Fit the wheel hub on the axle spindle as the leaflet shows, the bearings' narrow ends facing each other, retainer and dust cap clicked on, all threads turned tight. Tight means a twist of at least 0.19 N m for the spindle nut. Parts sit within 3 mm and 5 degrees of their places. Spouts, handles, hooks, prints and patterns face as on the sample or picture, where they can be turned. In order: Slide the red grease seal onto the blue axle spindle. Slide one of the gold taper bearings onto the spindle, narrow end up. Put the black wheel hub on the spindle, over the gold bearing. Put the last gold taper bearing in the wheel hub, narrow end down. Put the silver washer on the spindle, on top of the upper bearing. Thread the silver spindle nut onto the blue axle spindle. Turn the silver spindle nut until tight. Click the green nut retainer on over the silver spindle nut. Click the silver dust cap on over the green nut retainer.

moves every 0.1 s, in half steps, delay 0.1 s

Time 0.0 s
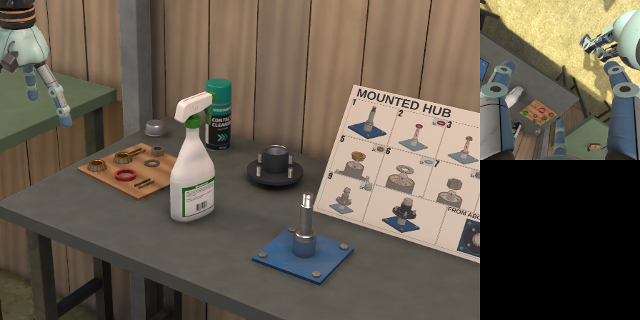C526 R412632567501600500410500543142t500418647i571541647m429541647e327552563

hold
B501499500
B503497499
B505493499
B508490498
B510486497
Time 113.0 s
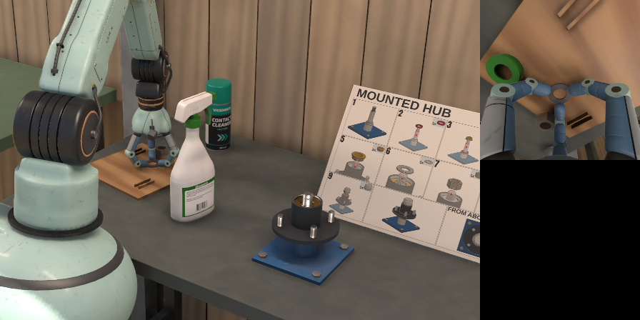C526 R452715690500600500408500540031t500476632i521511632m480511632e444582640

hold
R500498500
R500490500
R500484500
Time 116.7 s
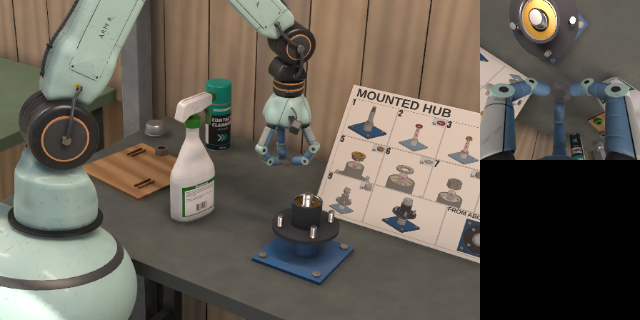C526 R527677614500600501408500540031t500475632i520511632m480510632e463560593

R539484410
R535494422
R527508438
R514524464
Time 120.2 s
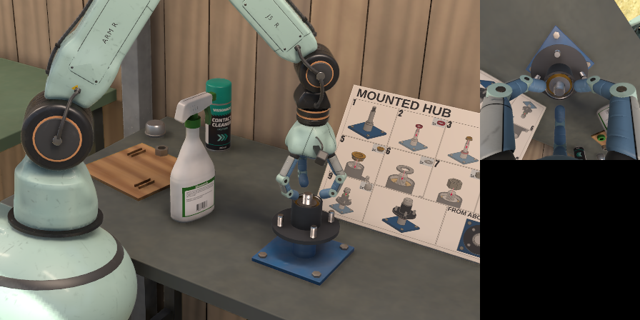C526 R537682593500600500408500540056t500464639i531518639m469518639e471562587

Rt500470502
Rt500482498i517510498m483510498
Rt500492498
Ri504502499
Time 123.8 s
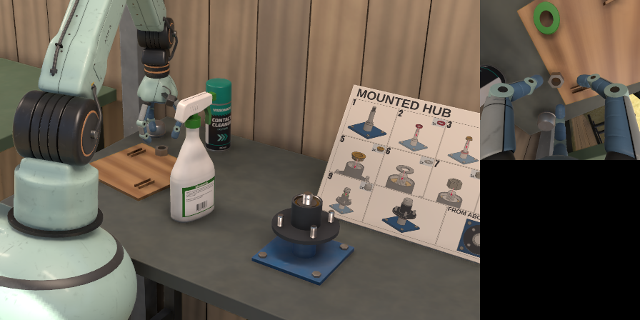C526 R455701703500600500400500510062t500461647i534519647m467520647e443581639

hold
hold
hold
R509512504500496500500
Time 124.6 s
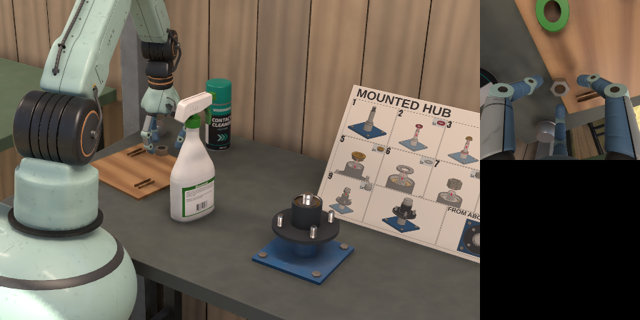C526 R457708704500600500400500507062t500461647i534519647m467520647e445586643

hold
R500500500
hold
Rt500505500i496498500m504497500
R500502500
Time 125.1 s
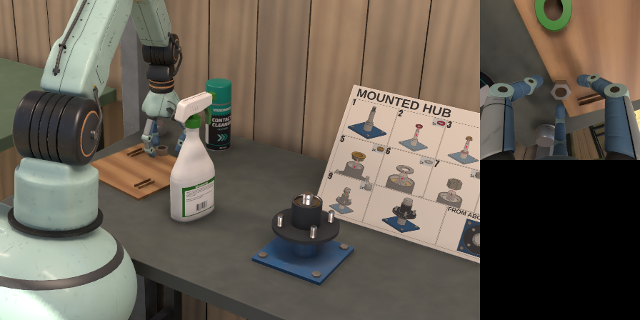C526 R457710705500600500400500506062t500461647i534519647m467520647e445587644

Rt500505500i496498500m504497500
Rt500505500i496498500m504498500
Rt500505500i496498500m504498500
Rt500505500i496498500m504498500
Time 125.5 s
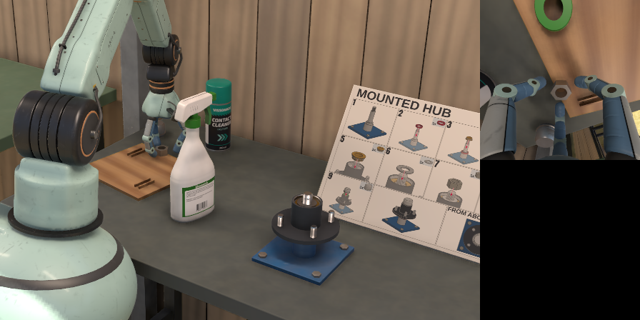C526 R457710705500600500400500506051t500467647i530517647m471517647e445587644

Rt500505500i496498500m504498500
Rt500505500i496498500m504498500
Rt500505500i496497500m504497500
Rt500505500i496497500m504497500
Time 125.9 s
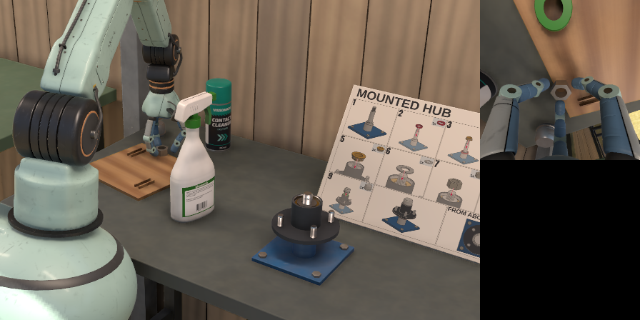C526 R457710705500600500400500506038t500474647i524514647m476514647e445587644

Rt500505500i496497500m504497500
Rt500505500i496498500m504498500
Rt500505500i496498500m505498500
Rt500501500i498499500m501500500
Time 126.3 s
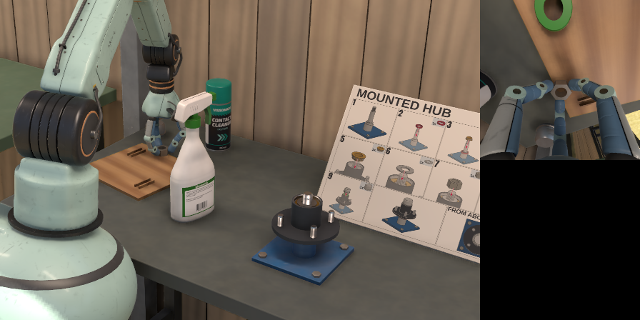C526 R457710705500600500400500506029t500479647i521512647m480511647e445587644

Rt500506497i492496496m508495496
Rt500512494i484491492m515491492
Rt500517492i479488488m521488488
hold
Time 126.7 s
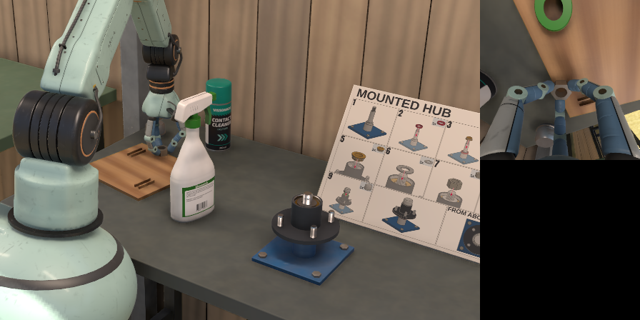C526 R457710705500600500400500506024t500482646i519511646m482511646e445587644

Rt500515492
hold
hold
R500482500
R502462498
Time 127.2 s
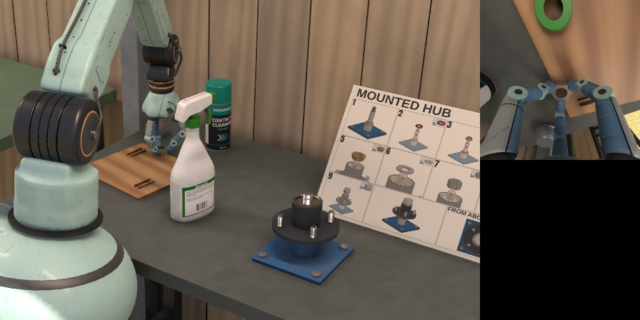C526 R457709705500600500400500506024t500482646i519511646m482511646e445586643

R510450490
R525448481
R547454461
R569466443500498500500
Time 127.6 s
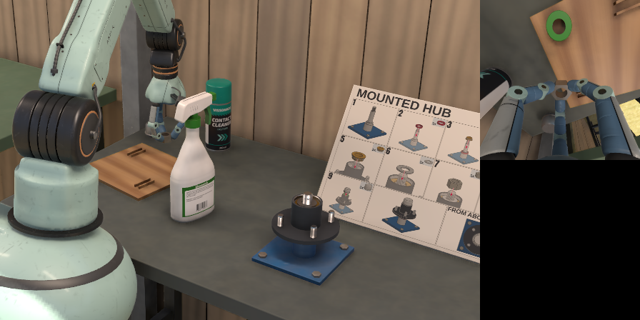C526 R461699701500600500400500506024t500482646i519511646m482511646e445581639

R580474433
R582478429
R578480431
R576480428
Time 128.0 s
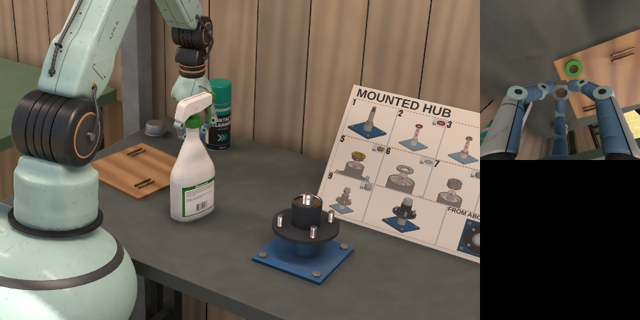C526 R480693685500600501400500505024t500482646i519511646m482511646e453572626

R575480424
R571480423
R570480421
R568480418
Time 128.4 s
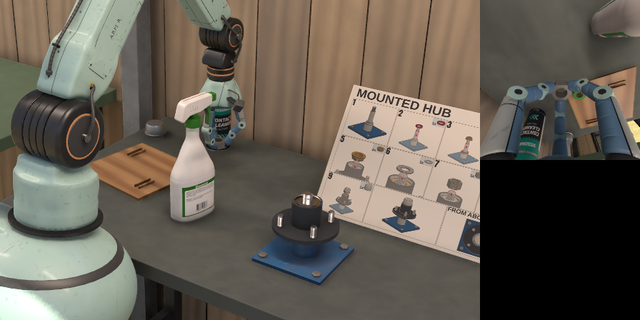C526 R497689667500600501400500505024t500482646i519511646m482511646e458567616

R566480418
R562478417
R561478415
R557476414
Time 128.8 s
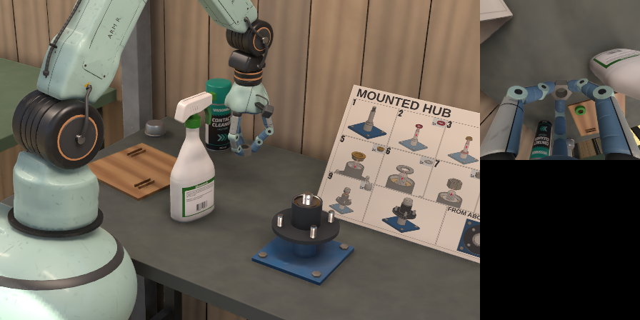C526 R511684648500600501400500505024t500482646i519511646m482511646e461564607

R555474412
R552474411
R548474408
R546472408498498500500
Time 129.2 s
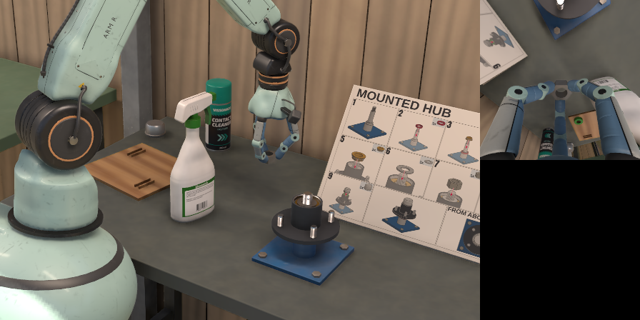C526 R521679631500600501400500505024t500482646i519511646m482511646e463561600

R542472407
R541472404
R541472404
R538476406t500514494i480489489m519488489
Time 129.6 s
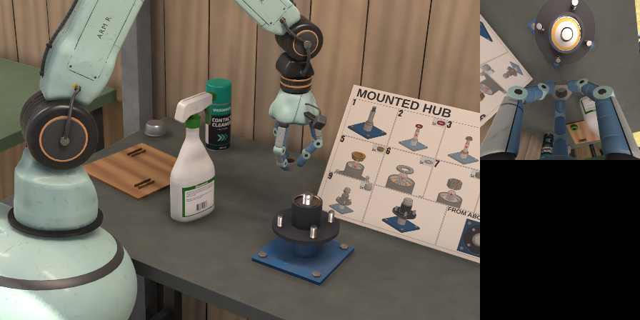C526 R530673610500600501400500504024t500482646i519511646m482511646e463559592

R534486417
R528498436
R516518464
R504530489
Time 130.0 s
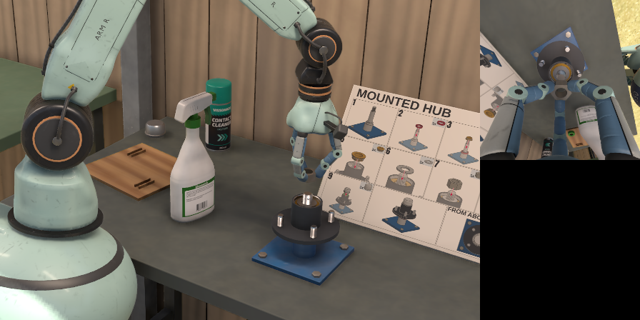C526 R537672593500600500400500504024t500482646i518511646m482510646e467559586

R500522500
R500508502
hold
hold
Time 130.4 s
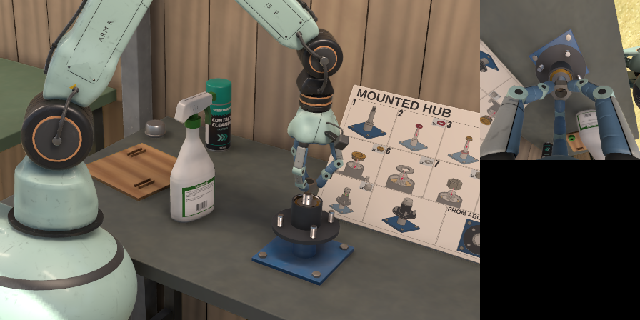C526 R537675593500600500400500504024t500482646i518511646m482510646e468560586

R500508500
R500518500
R500522502
R500520502
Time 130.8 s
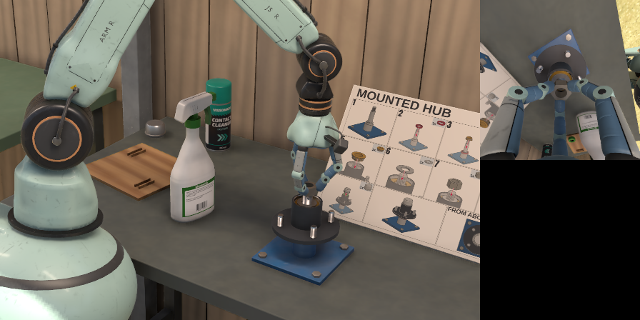C526 R537677593500600500400500504024t500482646i518511646m482510646e469561586

R500518500
R500514500
R500508500
hold
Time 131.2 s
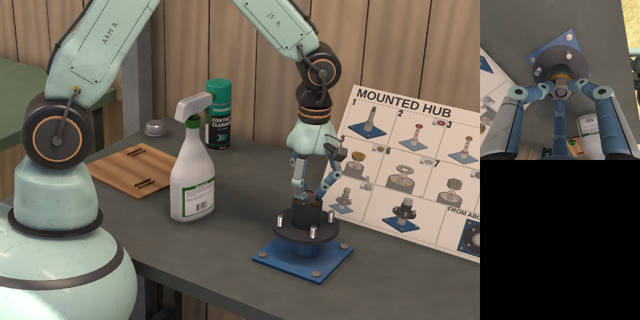C526 R537681593500600500400500504024t500482646i519511646m482510646e472562587

hold
R500502500500544500500
R498502498500588500500
R498502498500602500500
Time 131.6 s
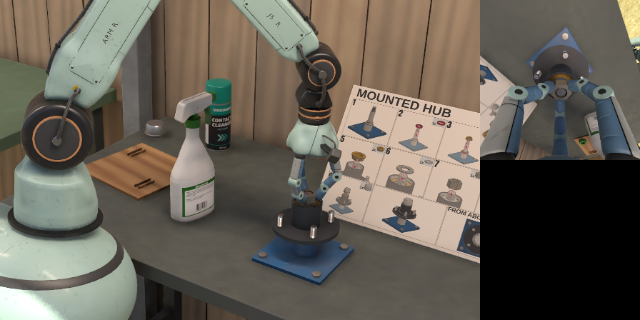C526 R537681593500600500404500527024t500482646i519511646m482510646e471562587

R498502498500604500500
R498502500500604500500
R498502500500602500500
R498502500500604500500
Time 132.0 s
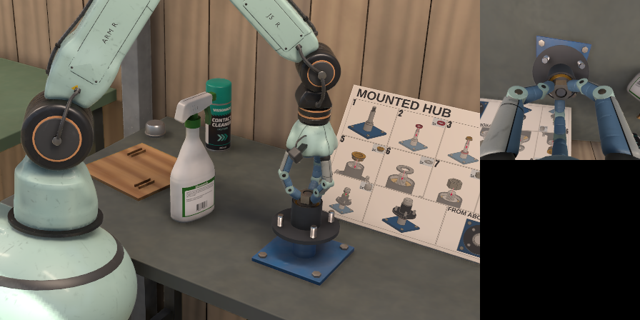C526 R537681592500600500452500587024t500482646i519510646m482510646e471562586

R498502500500604500500
R498502500500604500500
R498502500500604500500
R498502502500604500500
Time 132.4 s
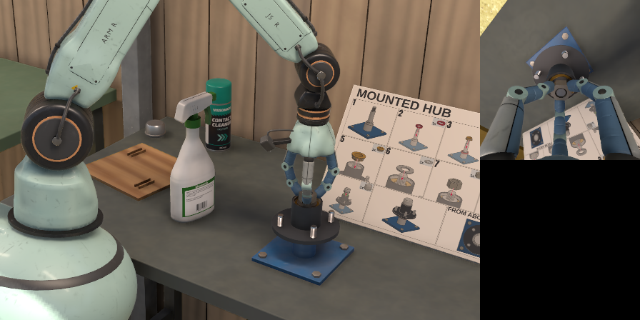C526 R537681592500600500537500593024t500482646i518511646m482510646e471562586

R498502502500604500500
R498502502500606500500
R498502502500604500500t500515493i481488490m520489489
R498502502500602500500
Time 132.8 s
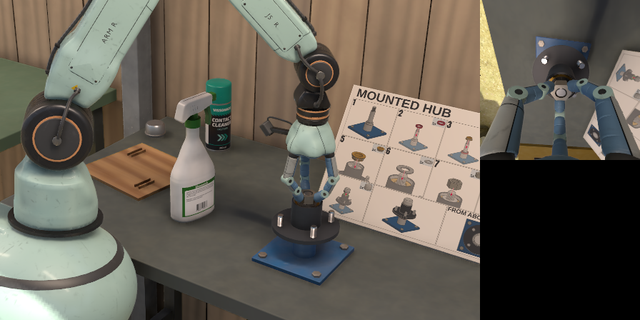C526 R536681592500600500588500547024t500482646i518511646m482510646e471562586

R500502502500604500500
R500502502500604500500
R500502502500602500500
R500502502500602500500
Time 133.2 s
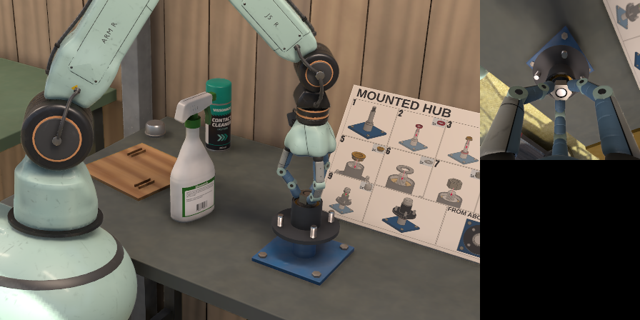C526 R536681593500600500596500471024t500482646i519510646m482511646e471562586

R502502502500604500500
R502502502498604500500
R502502502498604500500
R502502502500604500500
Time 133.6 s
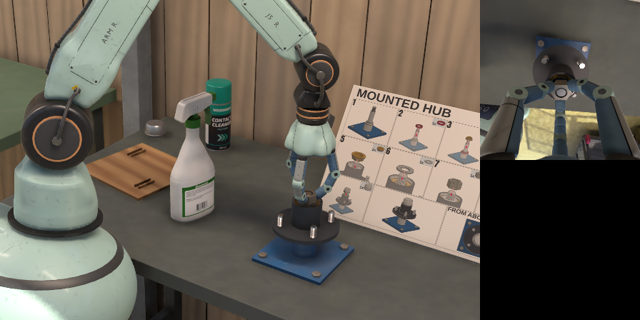C526 R536681593500600500546500411024t500482646i519510646m482511646e471562587

R502502500500604500500
R502502500500604500500
R502502500500604500500
R502502500500604500500
